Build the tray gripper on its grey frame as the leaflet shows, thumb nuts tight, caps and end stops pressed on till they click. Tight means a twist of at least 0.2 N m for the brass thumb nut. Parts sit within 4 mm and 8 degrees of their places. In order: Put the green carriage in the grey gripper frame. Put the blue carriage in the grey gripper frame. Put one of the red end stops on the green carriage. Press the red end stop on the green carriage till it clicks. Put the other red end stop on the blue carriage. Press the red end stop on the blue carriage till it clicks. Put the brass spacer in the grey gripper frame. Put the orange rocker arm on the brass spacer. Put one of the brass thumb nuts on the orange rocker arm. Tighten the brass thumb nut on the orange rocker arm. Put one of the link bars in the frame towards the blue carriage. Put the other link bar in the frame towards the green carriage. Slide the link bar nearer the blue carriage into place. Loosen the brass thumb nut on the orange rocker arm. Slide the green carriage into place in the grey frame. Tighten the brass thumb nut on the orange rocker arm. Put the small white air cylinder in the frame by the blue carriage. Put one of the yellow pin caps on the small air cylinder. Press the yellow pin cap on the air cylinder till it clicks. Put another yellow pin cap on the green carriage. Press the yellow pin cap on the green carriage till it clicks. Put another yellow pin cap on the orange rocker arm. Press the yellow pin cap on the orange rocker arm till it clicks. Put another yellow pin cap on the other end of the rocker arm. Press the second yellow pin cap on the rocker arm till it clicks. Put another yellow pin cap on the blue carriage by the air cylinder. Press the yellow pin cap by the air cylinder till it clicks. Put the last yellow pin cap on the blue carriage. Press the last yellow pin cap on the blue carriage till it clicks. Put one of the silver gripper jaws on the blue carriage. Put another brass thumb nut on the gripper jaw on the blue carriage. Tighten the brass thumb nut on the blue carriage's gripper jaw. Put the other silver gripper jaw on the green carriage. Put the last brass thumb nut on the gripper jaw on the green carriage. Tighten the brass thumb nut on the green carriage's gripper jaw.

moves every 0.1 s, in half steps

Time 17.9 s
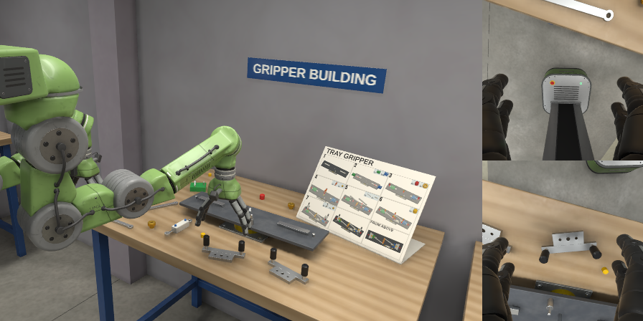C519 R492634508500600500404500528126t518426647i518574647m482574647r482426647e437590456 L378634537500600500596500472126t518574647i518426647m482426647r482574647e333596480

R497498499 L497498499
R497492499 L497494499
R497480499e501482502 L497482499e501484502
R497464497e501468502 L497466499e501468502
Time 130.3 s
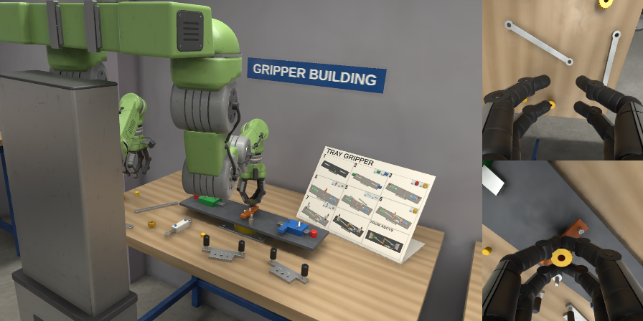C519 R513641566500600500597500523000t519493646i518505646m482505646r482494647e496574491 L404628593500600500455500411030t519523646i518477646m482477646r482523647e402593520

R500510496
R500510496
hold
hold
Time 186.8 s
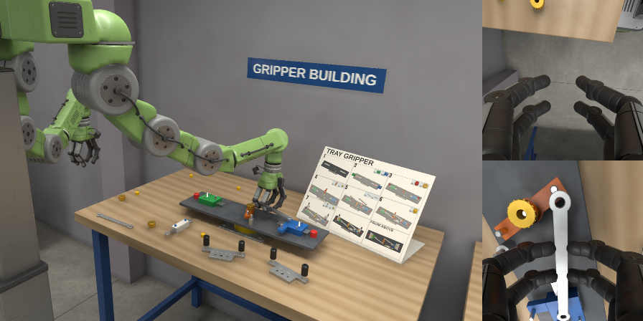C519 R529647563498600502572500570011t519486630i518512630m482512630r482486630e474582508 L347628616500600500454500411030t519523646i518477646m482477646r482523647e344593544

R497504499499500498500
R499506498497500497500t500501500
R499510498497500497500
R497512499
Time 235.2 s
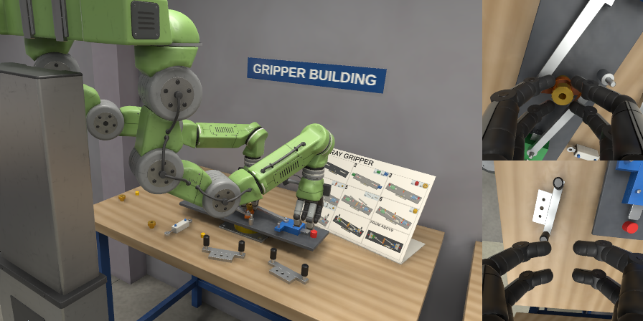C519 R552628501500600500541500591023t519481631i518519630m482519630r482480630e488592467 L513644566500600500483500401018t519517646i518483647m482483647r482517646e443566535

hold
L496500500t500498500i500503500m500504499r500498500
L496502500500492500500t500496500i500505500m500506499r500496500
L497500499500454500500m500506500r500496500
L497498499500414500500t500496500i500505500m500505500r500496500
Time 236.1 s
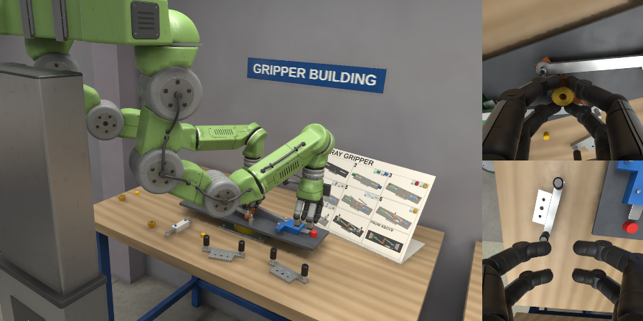C519 R552628501500600500541500591023t519481631i518519630m482519630r482480630e488592467 L513645566500600500570500428001t519509646i518492647m482492647r482510646e442570535

L497498497500390500500t500496500m500498500r500498500
L497498497500390500500t500499500i500501499m500503499
L497498497500390500500t500494497i500509496m500512496r500493497
L496498500500390500500t500489495i500516492m500519492r500485493
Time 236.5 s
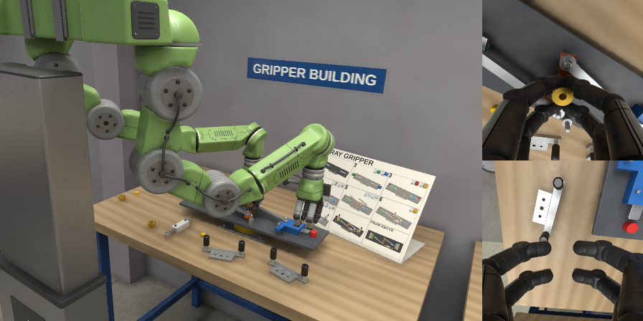C519 R552628501500600500541500591023t519481631i518519630m482519630r482480630e488592467 L513645566500600500600500503000t519508647i518494646m482493647r482507646e442573535

L496498500500388500500t500486493i500520489m500522489r500481490
L497498499500388500500m500520490
L497496499500390500500i500517491
L497496499500390500500
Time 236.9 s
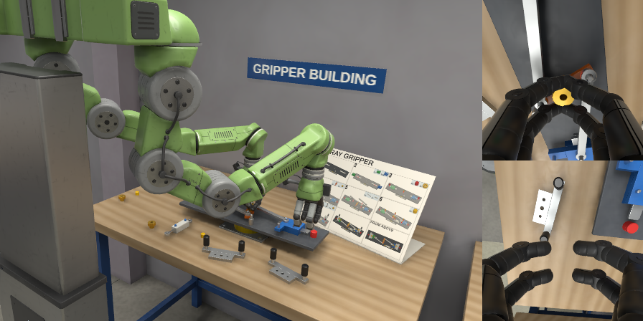C519 R552628500500600500541500591023t519481631i518519630m482519630r482480630e488592467 L513645566500600500566500575000t519505646i518498645m482497646r482504645e442575535

L498496501500390500500
L496498500500398500500m500518490r500484492
L496498500500434500500
hold
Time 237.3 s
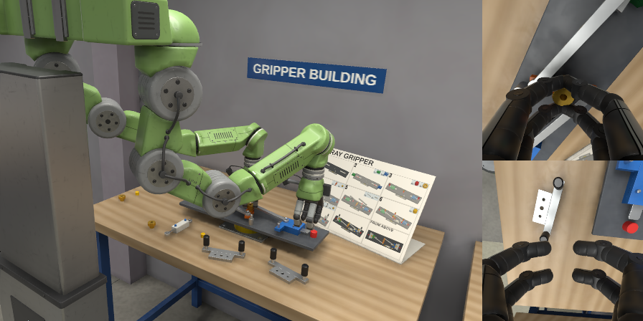C519 R552628500500600500541500591023t519481631i518519630m482519630r482480630e488592467 L513645566500600500503500600000t519505645i518498646m482497646r482503645e442576534

L496498500500496500500
hold
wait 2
Lt499494497i500510494m500511494r500491495
Lt499505500i500496499m500497499r500503500
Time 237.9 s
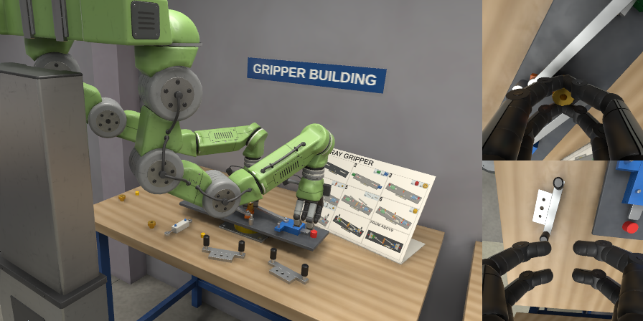C519 R552628500500600500541500591023t519481631i518519630m482519630r482480630e488592467 L513645566500600500501500600000t519504645i518498646m482497646r482504645e442576535

Lt499512502i500487501m500488501r500512502
Lt499513502i500485502m500485502r500514502
L496496500t499511501i500484502m500485502r500515502
Lt500504500i500491501m500492501
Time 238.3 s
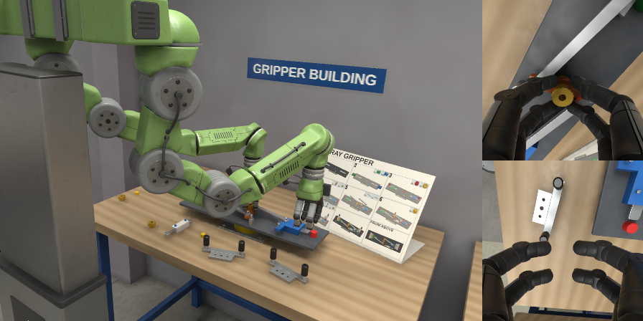C519 R552628501500600500541500591023t519481631i518519630m482519630r482480630e488592467 L513645566500600500501500600016t518517647i518486646m482484647r482515646e442576535

Lt501500500m500499500r500504501
Lt500498500i500499500r500499500
hold
Li500501500r500497500
hold
Li500502500
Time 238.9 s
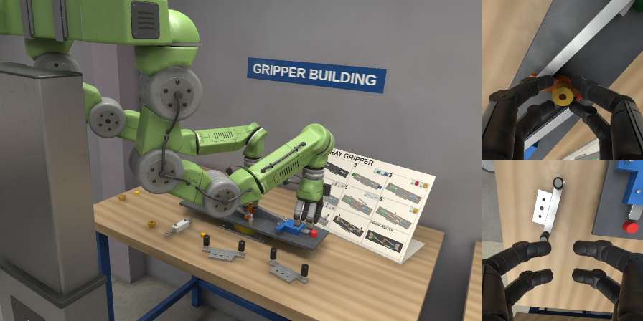C519 R552628501500600500541500591023t519481631i518519630m482519630r482480630e488592467 L513644566500600500501500600019t518517647i518482647m482483647r482517647e442576535

L496496500
L494478500
L487460505500504500500
L463458520500516500500r500501500
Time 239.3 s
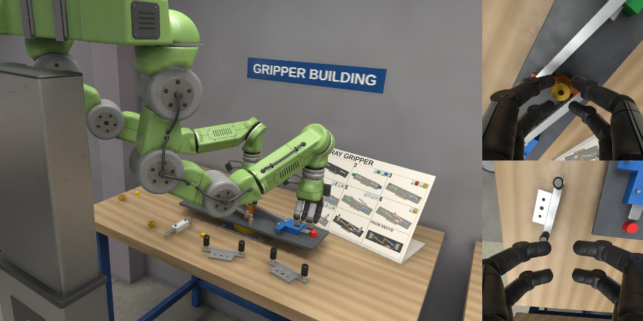C519 R552628501499600500541500591023t519481631i518519630m482519630r482480630e488592467 L511639567500600500504500600018t518517647i518483647m482483647r482516647e441576535

L437466535500528500500
L419482545500534500500
L414494549500536500500
L415500551501536502500
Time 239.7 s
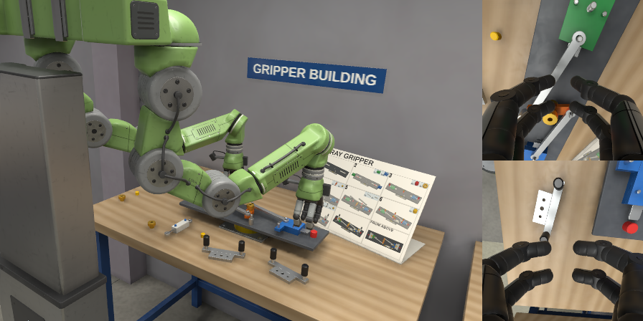C519 R552628501500600500541500591023t519481631i518519630m482519630r482480630e488592467 L495636577501600500528499596018t518517647i518483647m482483647r482517647e430582536

L418500552501534502500
L423504548499534503500
L430508540499530503500
L449512528501522502500
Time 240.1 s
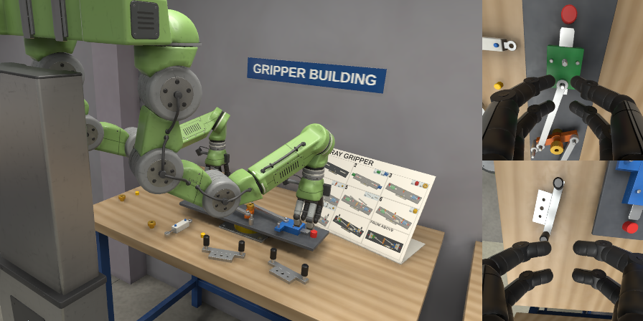C519 R552628501499600500541500591023t519481631i518519630m482519630r482480630e488592467 L480637586500600500550500587018t518517647i518483647m482483647r482517647e420585539

L469514515501512502500
L485510506500506500500
hold
hold
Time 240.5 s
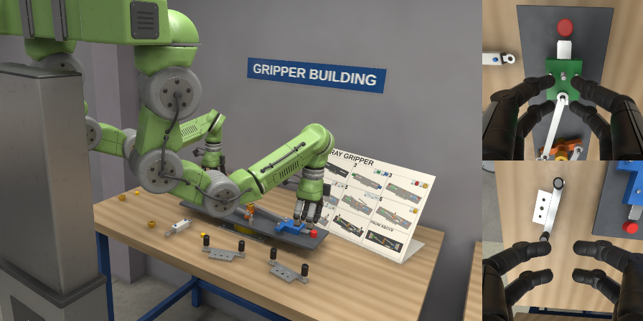C519 R552628501500600500541500591023t519481631i518519630m482519630r482480630e488592467 L477639588501600500553500585018t518517647i518483647m482483647r482517647e418586539

hold
L497500499t500506500i500495500m500495500r500505500
L498502501t500511500i500489500m500489500r500511500
L496504502t500516500i500484500m500484500r500516500
